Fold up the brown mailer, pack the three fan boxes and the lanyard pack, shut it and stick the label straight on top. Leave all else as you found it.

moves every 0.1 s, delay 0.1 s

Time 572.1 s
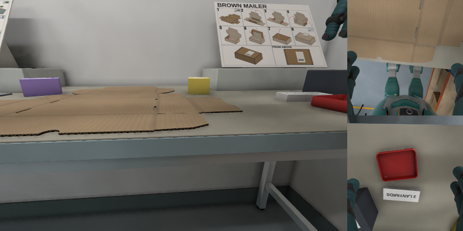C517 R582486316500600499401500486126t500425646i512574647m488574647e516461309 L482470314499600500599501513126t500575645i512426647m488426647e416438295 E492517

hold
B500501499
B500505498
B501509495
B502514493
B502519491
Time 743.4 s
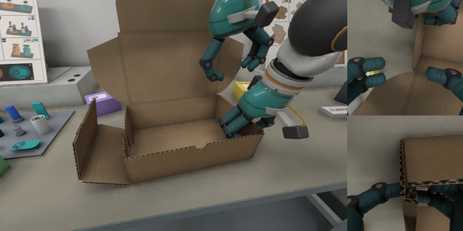C534 R538559316490595528403497476004t500491628i512512630m488512629e593450279 L531527330526596511407528476049t500534630i512468631m488468630e450469290 E500533

L455497472493494511500
L454495474493492511500
L453498475493487508500
Rt500513492i500486491m500486491 L452501478493481504500
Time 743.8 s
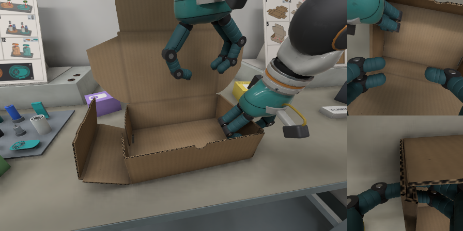C534 R538558316490595528403497476004t500491628i512512630m488513629e593449279 L514524319512599506407513466048t500533630i512468631m488468630e436463290 E500533

L454505484494475498500
L458508489495470494500e450505487
L461510492496468492500e450505483
L463510493496467491500e450506479
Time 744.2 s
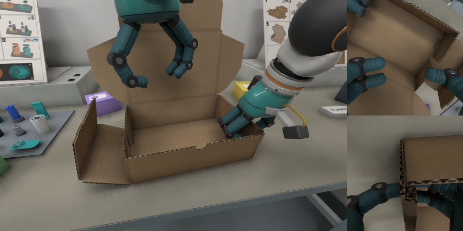C534 R538559316490595528403497476004t500491628i512512630m488512629e593450279 L492525311510599501425508434048t500533630i512468631m488468630e416463287 E500533

L464510493497467490500
L464509493497468490500
L464509492497468490500
L463510492497467491500
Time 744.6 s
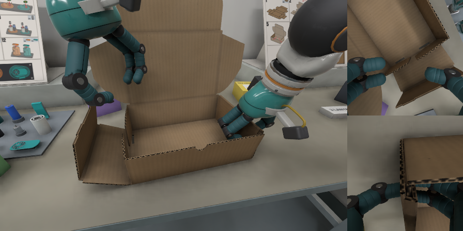C534 R538559316490595528403497476004t500491628i512512630m488512629e593450279 L478528308522598504461512409048t500533630i512468631m488468630e394466277 E500533

L463510492497467491500
L464509493498468490500
L464510493498468490500
L466513493497469491500e474494464
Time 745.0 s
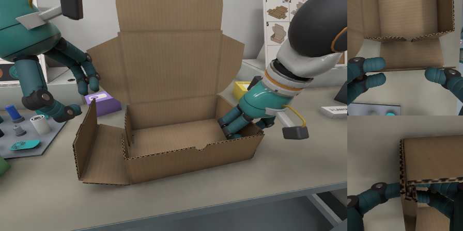C534 R538559316490595528403497476004t500491628i512512630m488512629e593450279 L461532305532593515517510402048t500533630i512468631m488468630e377467261 E500533

Rt500512493 L475527494498477493500
L486541497499486496500
L494549499
L499550500
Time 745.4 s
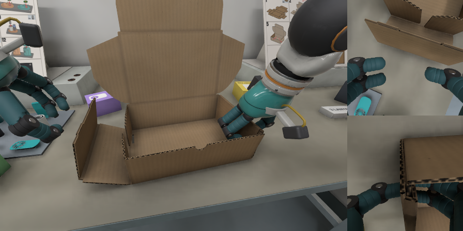C533 R538559316490595528403497476004t500491628i512512630m488512629e593450280 L451540303535591524548504413048t500533630i512468631m488468630e369468251 E500533

L501546500
L503537501
L502521500
L501508500
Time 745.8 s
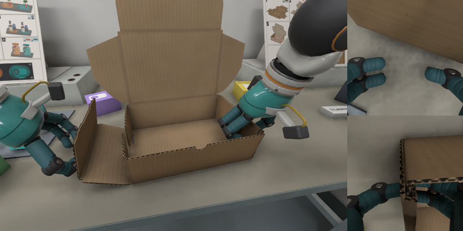C534 R538558316490595528403497476004t500491628i512512630m488512629e593450280 L450561303535590524551503414048t500533630i512468631m488468630e372480252 E500533

hold
L500500500
hold
hold
L510499502
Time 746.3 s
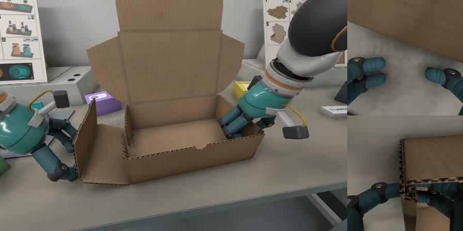C533 R538559316490595528403497476004t500491628i512512630m488512629e593450280 L451563303535590524551504414048t500533630i512468631m488468630e372481253 E500533

Rt500512494i500486490m500485490 L519497504e510504514
L521494505502500502500
L518490504504502504500t500500501
L515485503506504507500
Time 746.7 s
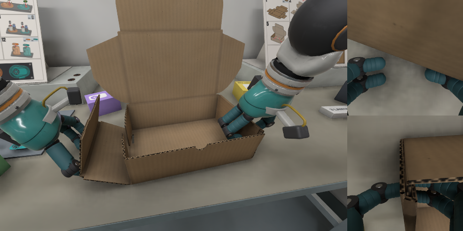C534 R538558316490595528403497476004t500491628i512512629m488512629e593449280 L456561304534591525551505414048t500533630i512468631m488468630e375482257 E500533

L513482503508505509500
L515482503510505510500t500500499
L516483503510505510500
L519485503508508510500
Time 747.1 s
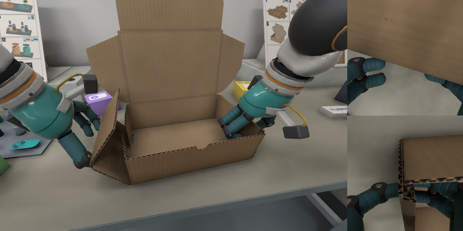C533 R538558316490595528403497476004t500491629i512512629m488512629e593449280 L462554306525591534543521412048t500533631i512468631m488468630e380482262 E500533

L521488505506512511500t500500499
L522491505503516513500
L522493504502519514500e528489525
L520495502501522512500
